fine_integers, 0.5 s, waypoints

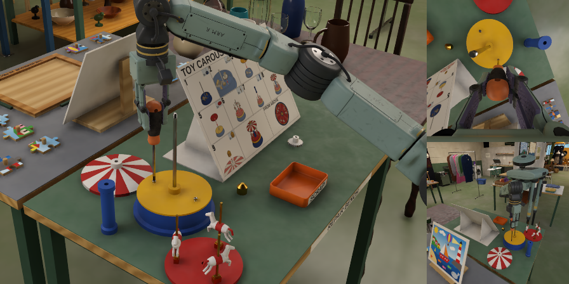R 781 295 226, -1 0 -100, 40 92 0, 31. Base. Camera -20 1034 835, 55 -65 -52, -74 -67 4
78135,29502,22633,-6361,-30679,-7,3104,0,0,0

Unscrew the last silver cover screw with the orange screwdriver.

78210,29513,23045,-1437,-31249,-29,2163,0,5,2
